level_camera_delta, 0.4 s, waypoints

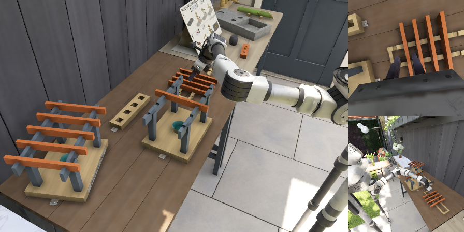R 118 732 1153, -38 90 19, 44 0 90, 31. Camera 828, 3 65 76, 100 -4 0

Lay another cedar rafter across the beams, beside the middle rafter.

R488566507500500500500
